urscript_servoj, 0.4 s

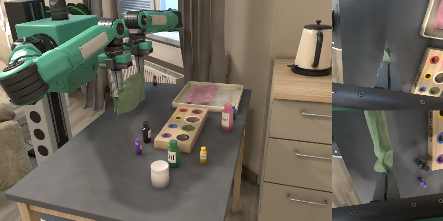R joints 92 54 -74 132 -79 102 -9, 416 -211 988, 4 0 -100, 100 -3 4, 3. L joints 97 19 -80 118 99 -98 8, 418 -4 989, 4 0 -100, 100 -3 4, 2. Torso joints 538. Base. Camera 916 -1163 1355, -29 87 -41, 95 30 -4
servoj([1.6111, 0.9380, -1.2872, 2.3067, -1.3806, 1.7813, -0.1528]) # right
rq_move(248) # right
servoj([1.6874, 0.3326, -1.3989, 2.0579, 1.7279, -1.7066, 0.1404]) # left
rq_move(249) # left
set_torso([0.538])
set_base([0.000, 0.000, 0.0000])

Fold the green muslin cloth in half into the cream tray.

servoj([1.6243, 0.7484, -1.3027, 2.2499, -1.4124, 1.7771, -0.0301]) # right
rq_move(243) # right
servoj([1.6770, 0.5006, -1.3726, 2.1341, 1.7318, -1.7322, 0.0495]) # left
set_base([0.000, 0.000, 0.0004])
